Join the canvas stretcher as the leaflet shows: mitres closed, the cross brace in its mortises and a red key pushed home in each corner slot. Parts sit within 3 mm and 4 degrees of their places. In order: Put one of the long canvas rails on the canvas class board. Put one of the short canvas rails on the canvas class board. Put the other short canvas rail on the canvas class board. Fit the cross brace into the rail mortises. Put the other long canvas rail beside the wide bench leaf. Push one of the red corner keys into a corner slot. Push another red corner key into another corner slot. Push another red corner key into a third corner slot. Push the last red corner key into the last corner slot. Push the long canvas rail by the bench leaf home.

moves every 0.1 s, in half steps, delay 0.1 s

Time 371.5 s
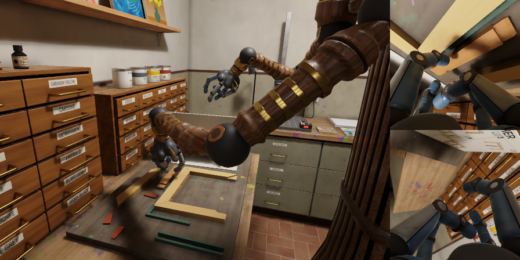C517 R527555575448579533433439542005t500534622i535500679m500560679r465500679e650525604 L474623500510593534474536410006t500466622i528500678m500440679r472500679e523552388

hold
L501504497
L501510497
L501516497
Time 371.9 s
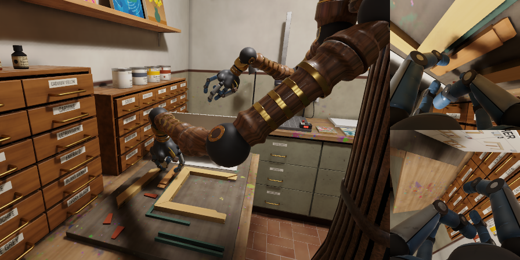C517 R527555575448579533433439542005t500534622i535500679m500560679r465500679e650525604 L474624500510593534474536410006t500465621i528500678m500440679r472500679e523552388

L501518497501502502500
L501514497
L499506498
L495500498
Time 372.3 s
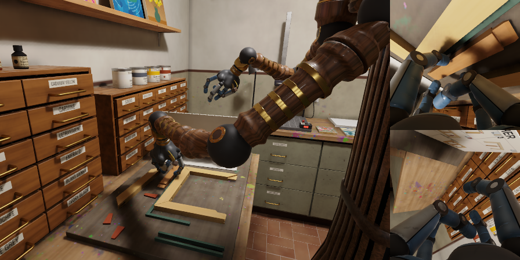C517 R527555575448579533433439542006t500534622i535500679m500560679r465500679e650525604 L474628500510593534473536411006t500465622i528500678m500440679r472500679e524553388

L489498501
L486498503
L484498504i499500500
L488498502i498500501
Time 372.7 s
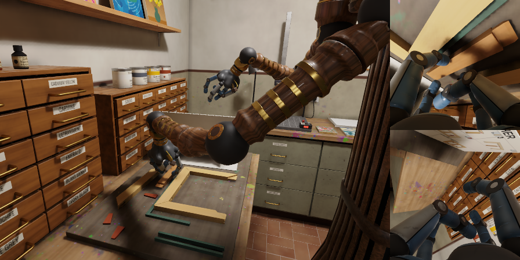C517 R527555575448579533433439542005t500534622i535500679m500560679r465500679e650525604 L471628501510593534473536411006t500465621i528500679m500440679r472500679e523552390

L493498499
hold
hold
L501498497i500501499
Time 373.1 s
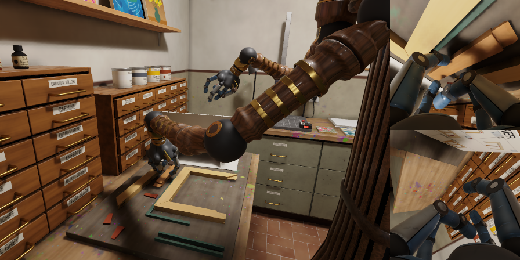C517 R527555575448579533433439542006t500534622i535500679m500560679r465500679e650525604 L469628502510593534473536411006t500465621i526500680m500440679r472500679e522551392

hold
Li501501498
Li501500499
L504502498i501499500
L505506497
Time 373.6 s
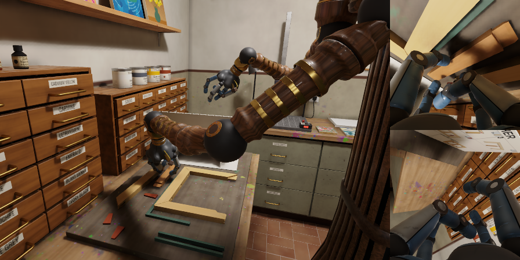C517 R527555575448579533433439542006t500534622i535500679m500560679r465500679e650525604 L469628502510593535473536411006t500466622i527501678m500440679r472500679e522551392

L505510497
L503508496
L504504498
hold
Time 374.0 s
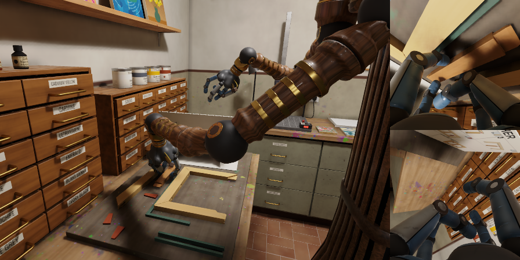C517 R527555575448579533433439542005t500534622i535500679m500560679r465500679e650525604 L470630502510593535473536411006t500465621i528500678m500440679r473500679e522551392

Lr500501501
hold
hold
Lr500501501
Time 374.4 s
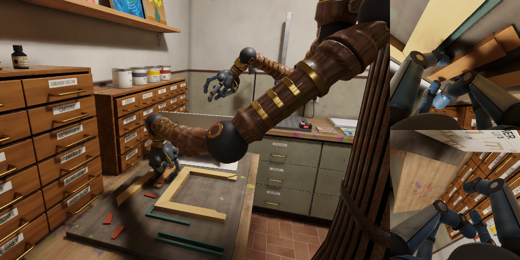C517 R527555575448579533433439542006t500534622i535500679m500560679r465500679e650525604 L470630502510593535473536411006t500465621i528500678m500440679r473500679e522551392

L503498496r499501500
hold
L503498496
Lr500499499
hold
Lr500499500
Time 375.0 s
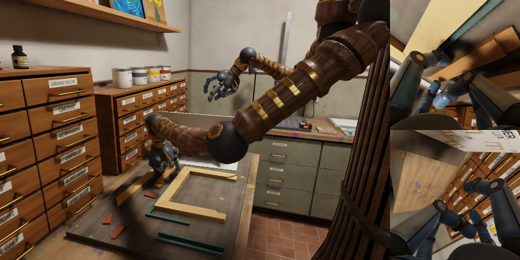C517 R527555575448579533433439542006t500534622i535500679m500560679r465500679e650525604 L470630502510593535473536411006t500466622i528500678m500440679r473500679e522552392

hold
Li497500500r505500500
Lr505500500
hold
Li499500500r503500500
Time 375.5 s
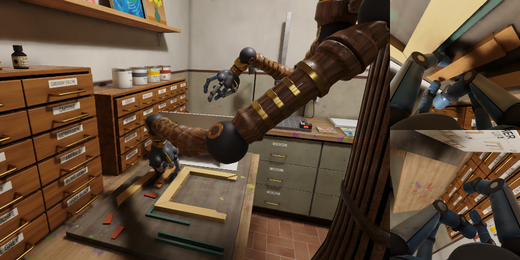C517 R527555575448579533433439542005t500534622i535500679m500560679r465500679e650525604 L470630502510593535473536411006t500465621i526500679m500440679r476500679e522552392

Li498500500r504500499
Li497501500r506500498
Li496501500r506501498
Li495501499r506501497
Li494501498
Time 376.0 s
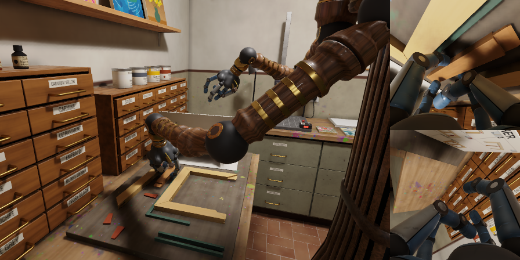C517 R527555575448579533433439542006t500534622i535500679m500560679r465500679e650525604 L470630502510593535473536411006t500465621i526500680m500440679r478500679e522552392

Li493500497
hold
hold
hold
